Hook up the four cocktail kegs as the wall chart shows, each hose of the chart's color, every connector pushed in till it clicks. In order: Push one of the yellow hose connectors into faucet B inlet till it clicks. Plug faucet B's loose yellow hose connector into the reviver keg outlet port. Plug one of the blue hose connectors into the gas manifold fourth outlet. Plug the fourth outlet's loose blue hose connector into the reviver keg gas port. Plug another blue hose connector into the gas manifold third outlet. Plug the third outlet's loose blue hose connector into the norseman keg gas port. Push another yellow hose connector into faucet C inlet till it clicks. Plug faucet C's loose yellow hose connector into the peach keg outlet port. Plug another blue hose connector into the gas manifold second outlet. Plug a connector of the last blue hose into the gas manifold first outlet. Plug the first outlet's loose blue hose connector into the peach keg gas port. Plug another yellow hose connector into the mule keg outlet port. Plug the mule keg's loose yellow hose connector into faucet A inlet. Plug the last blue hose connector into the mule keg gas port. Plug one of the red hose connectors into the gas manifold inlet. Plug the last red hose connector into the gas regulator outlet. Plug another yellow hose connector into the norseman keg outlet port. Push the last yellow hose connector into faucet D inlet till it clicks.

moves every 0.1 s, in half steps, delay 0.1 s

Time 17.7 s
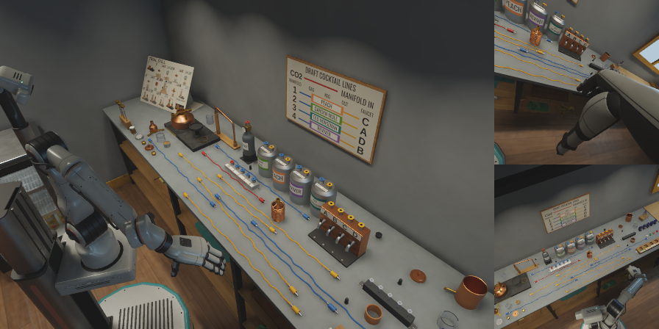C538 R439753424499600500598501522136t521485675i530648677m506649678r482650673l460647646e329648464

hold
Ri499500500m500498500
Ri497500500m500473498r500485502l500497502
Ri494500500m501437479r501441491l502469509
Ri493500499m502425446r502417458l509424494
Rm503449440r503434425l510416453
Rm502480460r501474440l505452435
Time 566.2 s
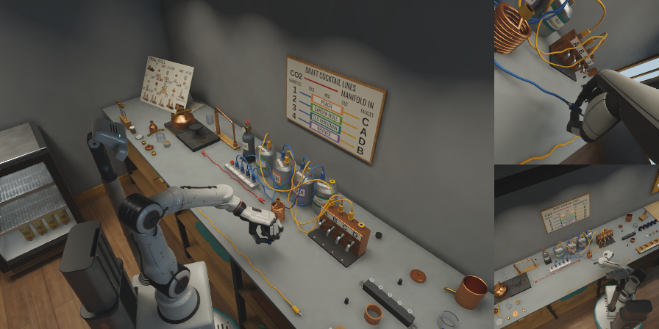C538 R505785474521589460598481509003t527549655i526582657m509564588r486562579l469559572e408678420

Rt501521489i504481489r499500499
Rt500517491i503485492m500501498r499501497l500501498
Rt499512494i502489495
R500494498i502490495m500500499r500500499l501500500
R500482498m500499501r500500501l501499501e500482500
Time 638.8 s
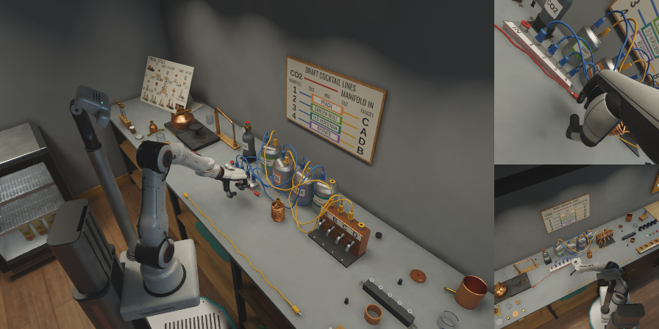C538 R472799565518598490578492563018t524539654i524594657m509562605r486557594l470556584e412666475

R525520503
R510506501500500500500
R502498498502500500500
hold
hold
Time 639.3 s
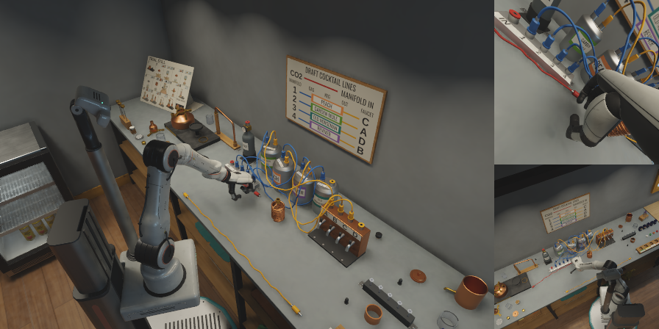C538 R476801565516598491579493561018t524539654i524594657m509562605r486557594l470556584e414668477

hold
R523502511498498500500t500501500i500499500
R547506525498494500500
R558510530498494502500
R553510528500496502500
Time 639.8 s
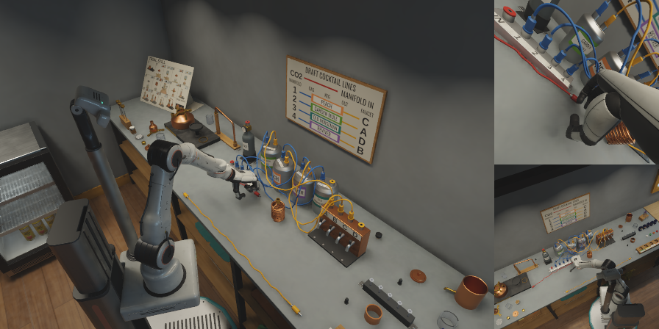C538 R484803570515598490577495564017t524540654i524594657m509562605r486557594l470556584e418671482

R545512525500496500500
R534516518
R524520513
R515524508
R507524505
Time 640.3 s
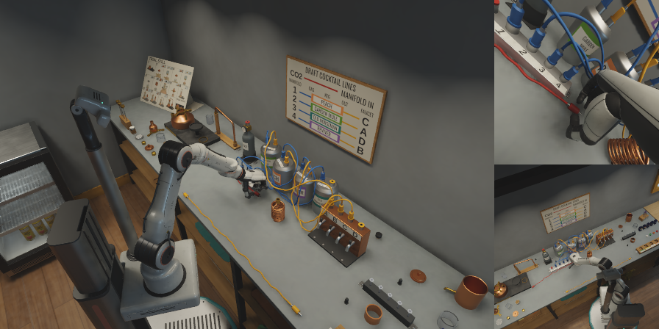C538 R492809575515598489576495565017t524540654i524593657m509562605r486557594l470556584e424677488

R502520502
R500510500
R500502498
Rr501500500
Rt500500501
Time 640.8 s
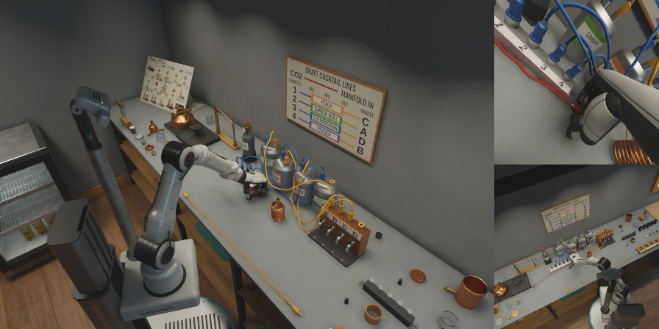C538 R493811575516598490576495565016t524540654i524594657m509562605r486557594l470556584e425678490

hold
Rt501504501i501495500r499500500
hold
R500500498i500495500
Rt500502500i500495500
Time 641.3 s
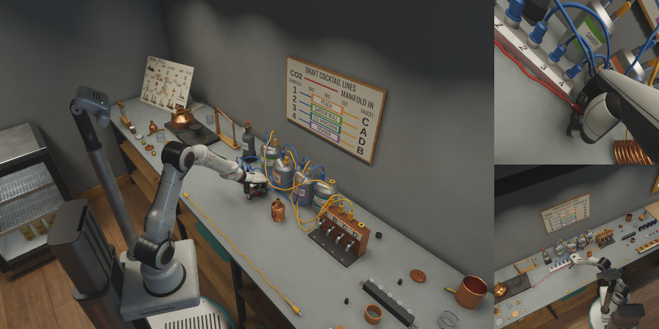C538 R493811575515598490576495565010t525544654i525589657m509562605r486557594l470556584e425678489

Rt500502500i501495500
Rt500502500i501495500
Rt500503500i501495500
Rt500504500i499500500
Rt500503499i500496498m500500499r500500499
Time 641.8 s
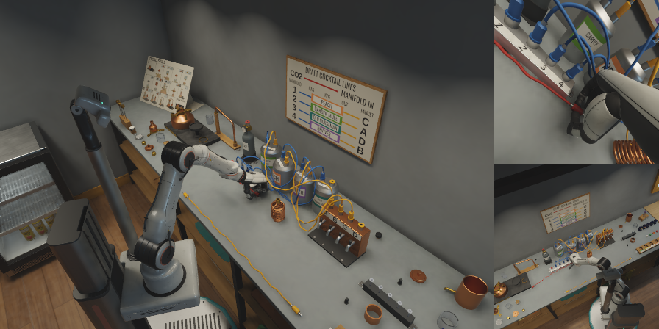C538 R493811575516598490576495565005t524547655i525584657m509562605r486557594l470556584e425678489

Rt501508497i502491496m500500496r500500496l500500496
Rt501511495i502487494m500499495l501500496
Rt501511495i502488494m500500495r500500496l501501496
Rt501512495m500500495r500500496l501501497
Rm500500496r500501496l501501497
Rm500500496r500501496l500501497
